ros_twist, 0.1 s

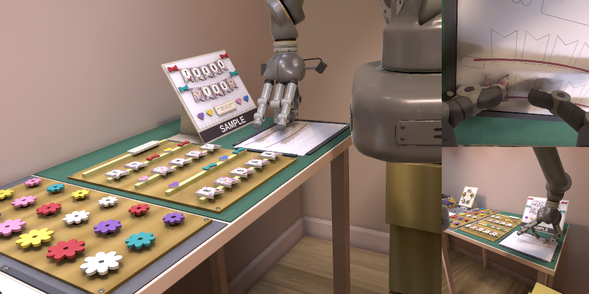R 340 -446 12, 2 12 -99, 18 97 12, 30, tips 0 -28 158, 30 121 160, 0 25 160, -30 122 160. Camera 151 700 321, 29 -91 -30, -96 -28 -9

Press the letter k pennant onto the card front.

twist: {linear: {x: 0.000, y: 0.007, z: -0.028}, angular: {x: 0.00, y: 0.00, z: 0.00}}
gripper: {position: 0.030}
thumb: {thumb_x: 0.000, thumb_y: 0.000, thumb_z: 0.000}
index: {index_x: 0.000, index_y: 0.000, index_z: 0.000}
middle: {middle_x: 0.000, middle_y: 0.000, middle_z: 0.000}
ring: {ring_x: 0.000, ring_y: 0.000, ring_z: 0.000}
